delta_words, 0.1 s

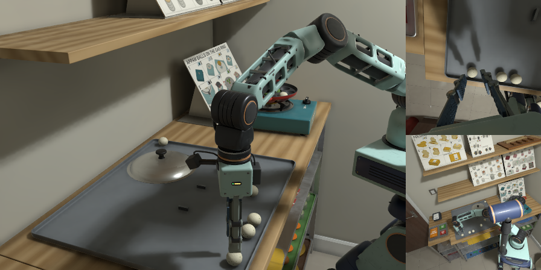R 53 519 682, 0 100 0, -2 0 100, 42. Base. Camera 595, -1 39 92, 100 2 0

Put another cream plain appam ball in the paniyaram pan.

R left 1 down 2 near 3 tipaway 0
